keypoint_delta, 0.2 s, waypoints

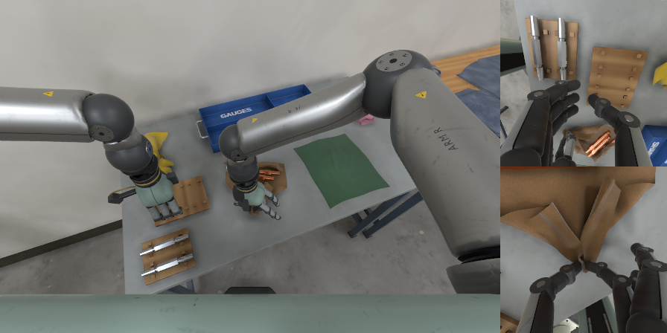R 8 639 290, 11 99 -1, 98 -11 -14, 0, tips 0 -11 144, 23 77 145, 0 8 145, -23 84 143. L -222 541 250, 1 100 -1, -36 1 93, 12, tips 0 16 145, 23 -14 146, 0 -14 147, -23 -14 147. Base. Head 0 54. Camera 671, 0 81 58, 100 0 0

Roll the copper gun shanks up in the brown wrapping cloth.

R500503494505499499496500501t500511496i500500500m500484493r500505496 L500500500502500496498500504t500500500i500500500m500500500r500500500 B500500500 E499500
